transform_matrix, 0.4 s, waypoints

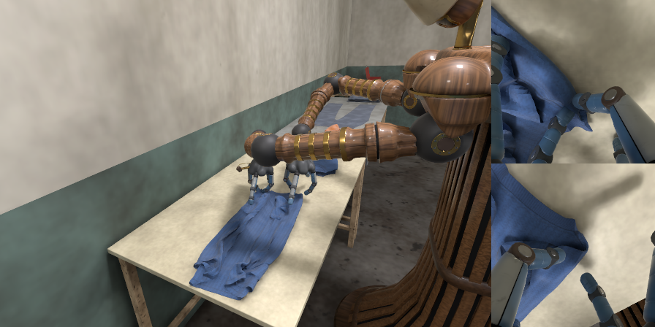R 517 -124 855, 0 0 -100, -100 1 0, 40, tips 0 -30 179, 145 0 158, 0 30 179, -146 0 158. L 715 -119 817, 0 0 -100, 100 -1 0, 1, tips 0 12 175, 122 0 174, 0 -9 172, -116 0 177. Base. Camera 219 1002 1492, 42 -82 -39, -90 -43 -6
right matrix: -0.008 -1.000 0.001 0.517 -1.000 0.008 0.004 -0.124 -0.004 -0.001 -1.000 0.855; gripper: 0.040; thumb: 0.000 -0.030 0.179; index: 0.145 0.000 0.158; middle: 0.000 0.030 0.179; ring: -0.146 0.000 0.158
left matrix: 0.006 1.000 -0.001 0.715 1.000 -0.006 0.002 -0.119 0.002 -0.001 -1.000 0.817; gripper: 0.001; thumb: 0.000 0.012 0.175; index: 0.122 0.000 0.174; middle: 0.000 -0.009 0.172; ring: -0.116 0.000 0.177
base: 0.000 0.000 0.000

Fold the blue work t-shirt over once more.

right matrix: -0.008 -1.000 0.001 0.517 -1.000 0.008 0.002 -0.124 -0.002 -0.001 -1.000 0.854; thumb: 0.000 -0.029 0.179; index: 0.147 0.000 0.158; middle: 0.000 0.029 0.179
left matrix: 0.007 1.000 -0.001 0.710 1.000 -0.007 -0.001 -0.120 -0.001 -0.001 -1.000 0.818; gripper: 0.000; thumb: 0.000 -0.005 0.164; index: 0.116 0.000 0.177; middle: 0.000 0.013 0.157
